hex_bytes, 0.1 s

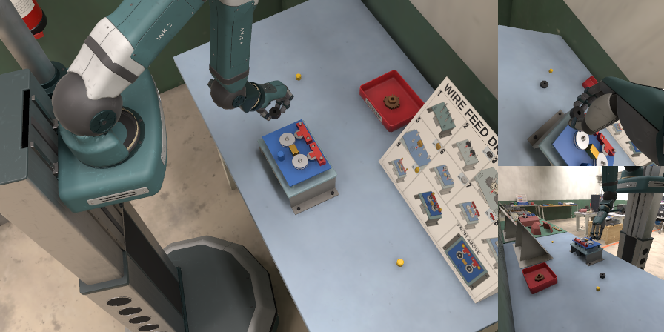R -74 1130 808, 2 100 2, 79 -2 62, 22, tips 15 29 124, 24 65 125, 6 67 125. Base. Camera 2138, -10 86 50, 99 12 0

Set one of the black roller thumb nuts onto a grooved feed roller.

7277E481F80E7EB88AEBB800800800800800800800800800800800800
